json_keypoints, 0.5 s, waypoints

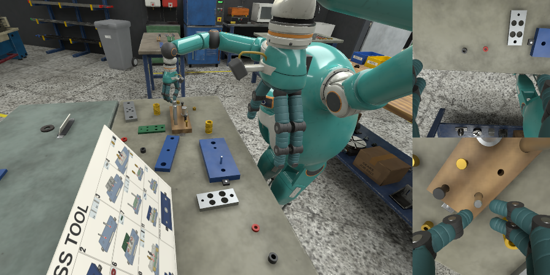R 519 -287 89, 0 -1 -100, 71 70 -1, 19, tips 0 -18 146, 12 17 146, -12 17 146. L 378 443 347, 0 1 -100, 0 -100 -1, 126, tips 0 75 145, 12 -74 147, -12 -74 147. Base. Camera 552 735 553, -17 -80 -57, -98 19 3
{"right": {"points": [519.3, -286.3, 209.1, 505.3, -300.6, 89.2, 532.7, -273.6, 89.0], "thumb": [0.0, -18.3, 145.7], "index": [11.5, 17.3, 146.3], "middle": [-11.5, 17.3, 146.3]}, "left": {"points": [377.7, 442.8, 467.2, 377.7, 370.4, 346.8, 377.7, 516.5, 347.6], "thumb": [0.0, 75.1, 145.4], "index": [11.5, -74.1, 146.5], "middle": [-11.5, -74.1, 146.5]}, "base": [0.0, 0.0, 0.000]}

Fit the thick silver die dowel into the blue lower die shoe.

{"right": {"points": [518.2, -290.1, 187.1, 504.1, -303.4, 67.2, 530.6, -277.3, 66.9], "thumb": [0.0, -15.9, 145.3], "index": [11.5, 16.0, 146.3], "middle": [-11.5, 15.5, 146.4]}, "left": {"points": [377.1, 444.1, 467.2, 377.2, 370.2, 347.7, 377.2, 516.3, 346.7]}, "base": [0.0, 0.1, 0.000]}
